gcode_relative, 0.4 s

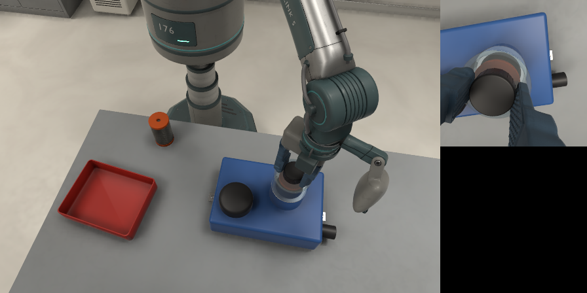R 557 487 196, 0 0 -100, 29 96 0, 42. Base. Camera 877 441 790, -48 -20 -85, -35 94 -3

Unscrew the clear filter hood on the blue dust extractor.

G91 G1 X-18.2 Y-4.4 Z0.4 A-0.4 B-0.3 C51.5 S32.4
